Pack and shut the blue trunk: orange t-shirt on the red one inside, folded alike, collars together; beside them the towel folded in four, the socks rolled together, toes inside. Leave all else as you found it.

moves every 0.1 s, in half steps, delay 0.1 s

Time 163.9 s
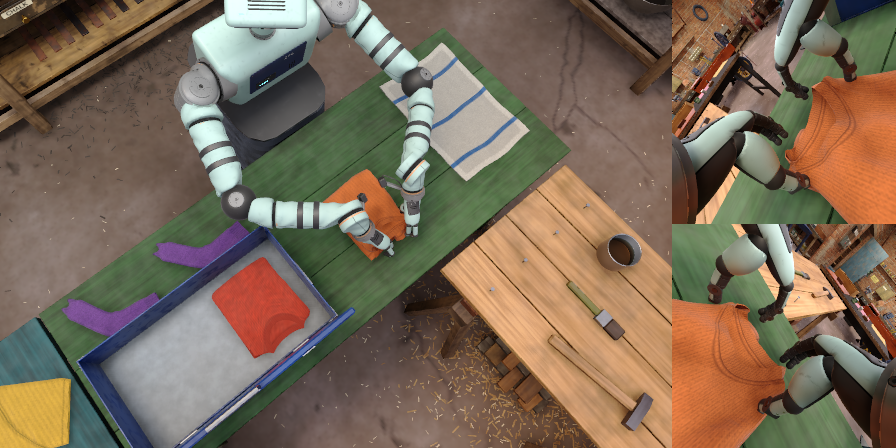C572 R537858348495600506587507452056t512505604i518573606m503574605e444809364 L558857365496600506477493597055t512495605i518426605m503427605e565818458

R497520503 L497522503
R498520501 L498520504
R498516501 L500518503
R497514503 L500516503
hold
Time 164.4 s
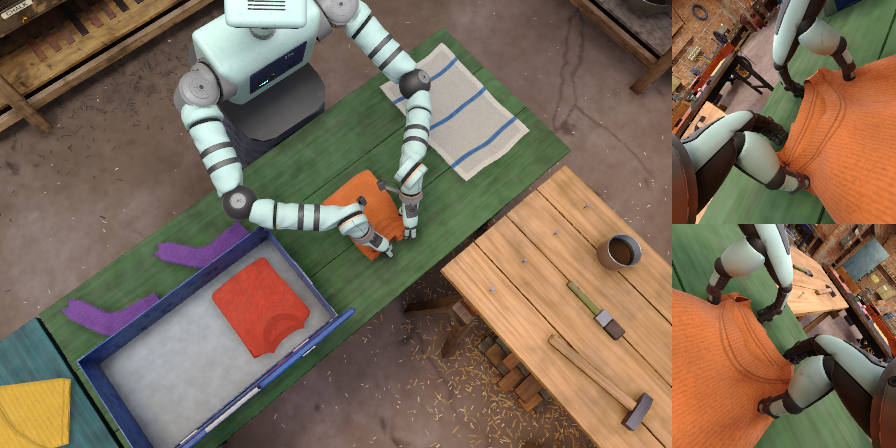C572 R537864348495600506587507452056t512505604i518573606m503574605e444812365 L558864365496600506478493597055t512495605i518426605m503427605e564822459

hold
R498500501 L498500501
hold
Lt501501500
hold
Rt500504500i500498500m500497500 Lt500497500i500504500m501503500
R497500503t500506500i500496500m500495500 L497498503t500495500i500506500m501505500
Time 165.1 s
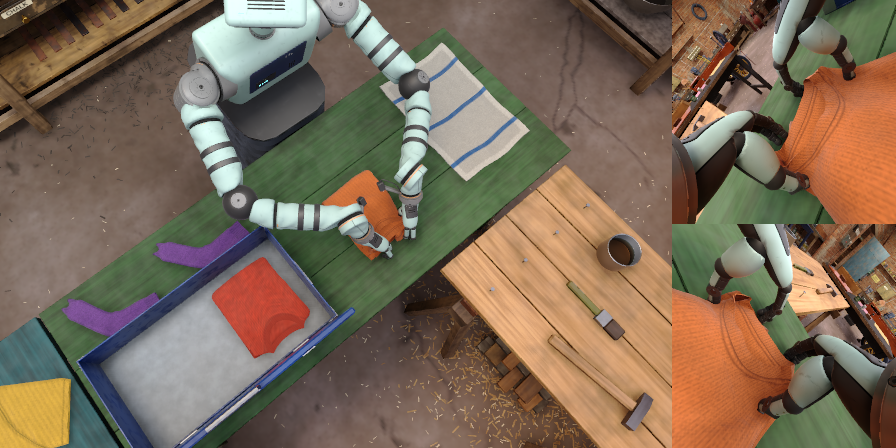C572 R537864348495600506587507452056t512505604i518573606m503574605e445813365 L558864365496600506478493597055t513495604i518426605m503427605e564822459

R495500504 L497498505
Ri500496500m500495500 Lt500495500i500505500m500505500
R495500504t501505500i500495500m500495500 L498500504t501495500i500505500m500505500
Rm500495500 L498500504t501495500i500505500m500505500
R494500502t501505500i500495500m500495500 L500498506t501495500i500505500m500505500
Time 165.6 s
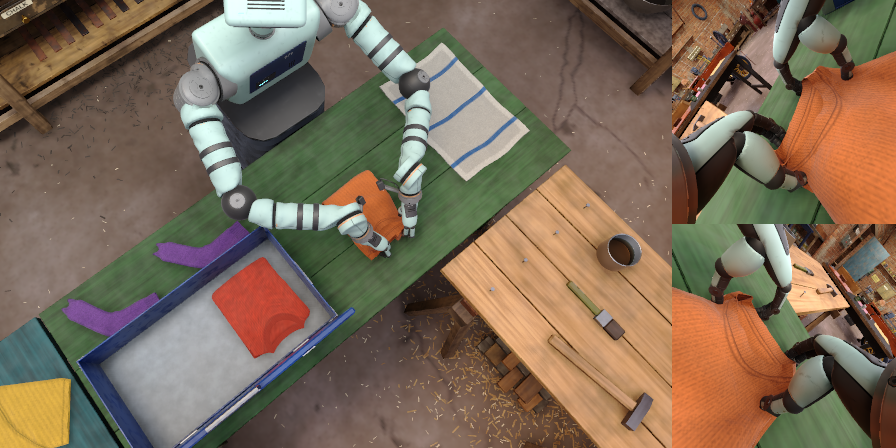C572 R536864349495600506587507452045t512509604i518567606m503566605e444813365 L558865366496600506478493597044t512491604i518434605m504434605e564822459

Rt501505500i500495500m500495500 L498498507i500505500m500505500
R495500504t500505500i500494500m500495500 L497500505t500495500i500505500m500505500
R495500504t500505500i500494500m500495500 L498500504t500495500i500505500m500505500
Rt500505500i500494500m500495500 L498500504i500505500m500505500
R495502504t501505500i500494500m500495500 L500500506t501495500i500505500m500505500
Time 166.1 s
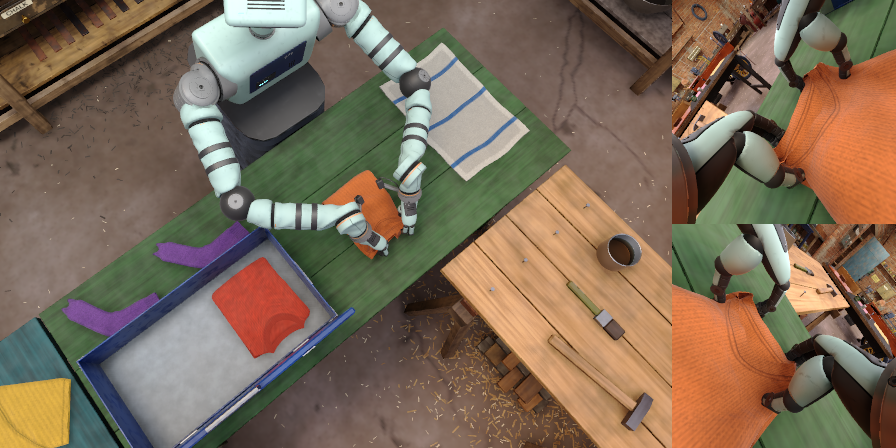C572 R535864349495600506587507452035t512512604i518560606m503559605e443813365 L557864367496600506478493597033t512487604i518441605m504442605e565823460

R494502502i500494500m500495500 L500500506t501495500i500505500m500505500
R494502502t501505500i500494500m500494500 L497500505t501495500i500505500m500505500
Rt501505500i500493499m500494499 L497500505t500495500i500506500m500506500
R494502502t500505500i500493499m500494499 L498502504t500495500i499506500m500506500
Rt500505500i500493500m500495500 L498502504t500495500i499507500m500506500
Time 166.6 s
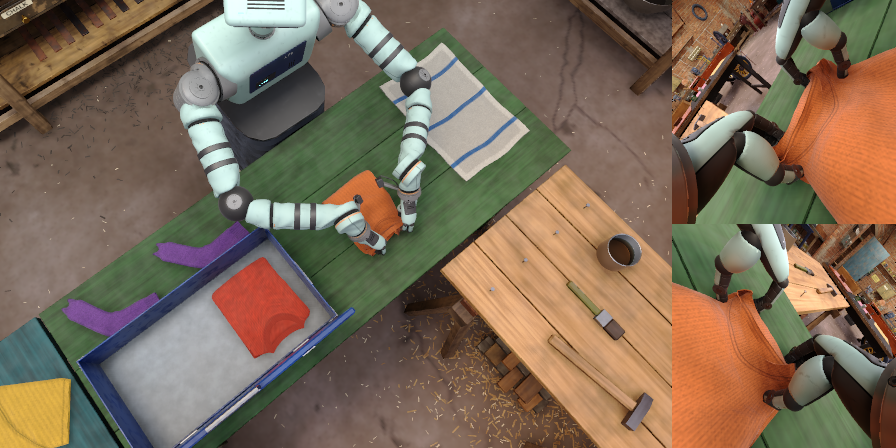C572 R534864350495600506587507452023t512516604i518551606m503552605e442813364 L557864368496600506478493597022t512483604i518447606m504449606e566823461

R497502503t500506500i500495500m500496500 L498502507t501494500i500507499m500506499
R495502504i500494500m500496500 Lt501494500i500508499m500506499
R494502502t501506500i500493499m500495500 L498502504t501493500i500508499m500506499
Rt501507500i500493499m500495500 L498502504t500493500i500507499m500505500
R496504501t501507500i500493498m500495500 Lt500492500i500508499m500505500
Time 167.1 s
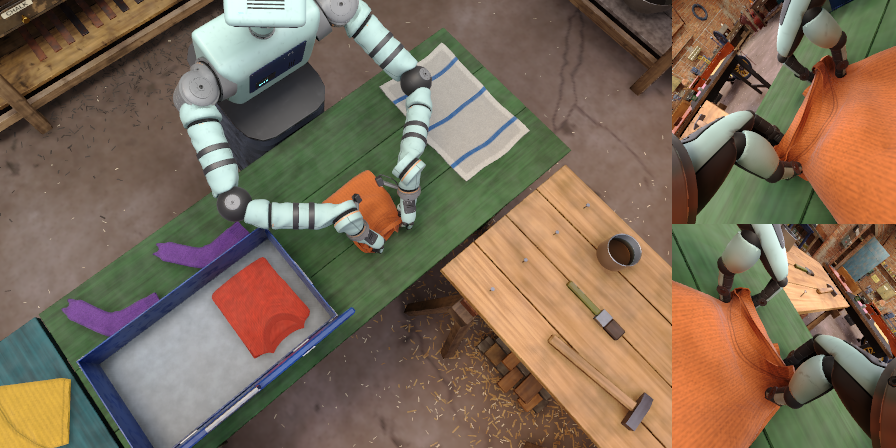C572 R533864350495600506587507452012t512520605i518545606m503545605e441813364 L557864369496600506477493597011t512478605i518453606m504456606e566823462

Rt501503500m500494500 Lt500496500i500504499
Ri499496499m500494500 Lt502484495i498512495m500505497
Rt501512497i499493497m501497498 L500504503t503472489i497519491m500510494
R498504501t502524493i498486494m501494496 Lt504465484i497522488m501512493
Rt504534486i497480489m501491493 Lt504467485
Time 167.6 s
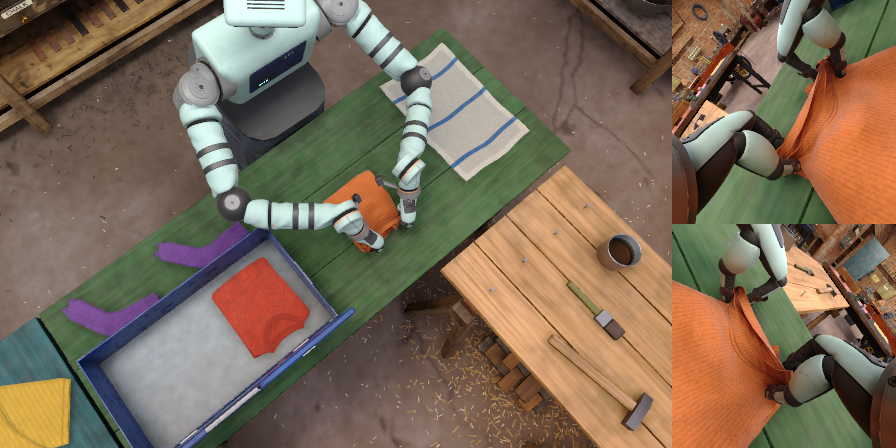C572 R533864350495600506587507452007t512521605i518541605m503541606e441813364 L557864369496600506478493597003t513475605i518459605m506460605e566823462

Rt504534486i497481489m501490494
hold
Li497521489
hold
hold
R497494500t504532486m502489494 L500492503t504467485
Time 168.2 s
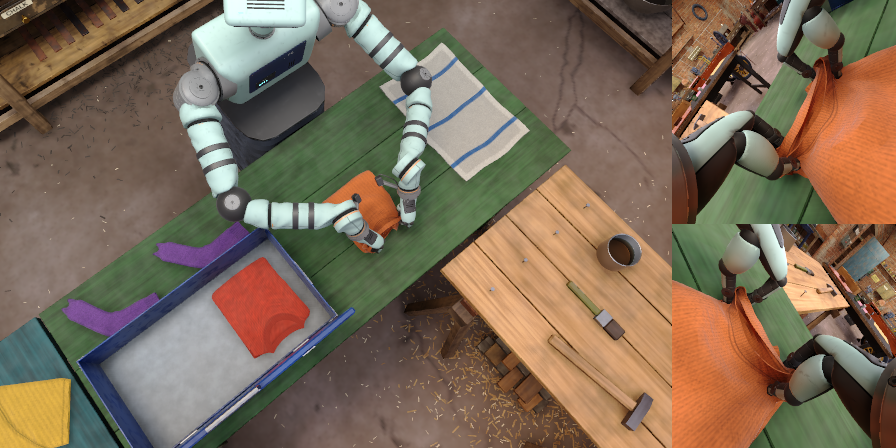C572 R533864350495600506587507452003t512525604i518540605m502541605e441813364 L557864369496600506478493597002t513474605i518458605m503460605e566823462

R498484501 L498482504i497521488
R497476503 L498474504
R495468504499500498500 L498468504m502511494
R494462505 L495464507499500498500
R494462508497500497500 L494462508496500498500
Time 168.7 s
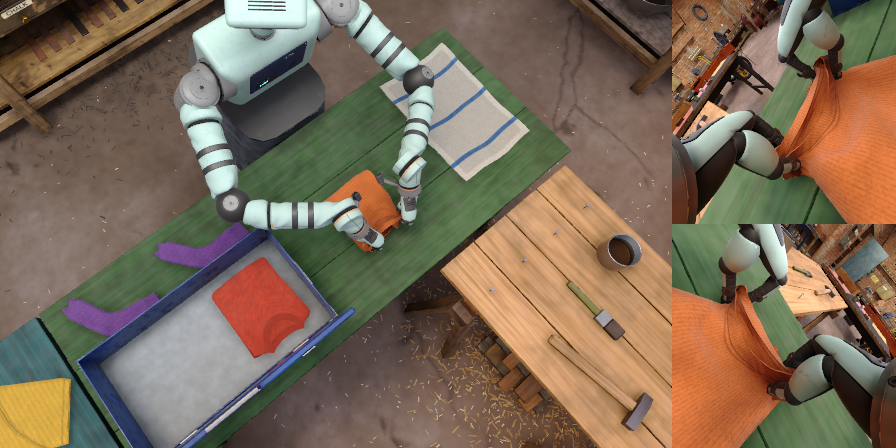C572 R533860350496600506587507452003t513525604i518540605m505541606e440811363 L557860369496600506478493597002t513474605i518458605m503460606e567821462

R494462508 L495462509
R491462508496500498500e493478495 L495462509497500497500
R491464511496500498500e492478494 L493464511497500497500
R491464511497500497500 L493466514496500498500
R491468511497500497500 L493468514e509484505
